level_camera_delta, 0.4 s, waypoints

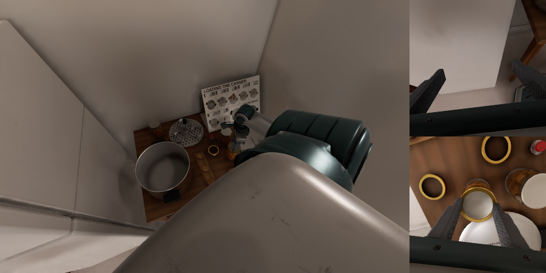R 172 744 444, 0 100 0, 5 0 100, 58. L -452 715 -144, -24 74 62, 94 0 35, 128. Base. Head -44 56. Camera 1635, 0 83 56, 100 0 0

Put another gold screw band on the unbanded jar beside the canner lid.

R500458460500478500525 L500499502500500500500 B500500500
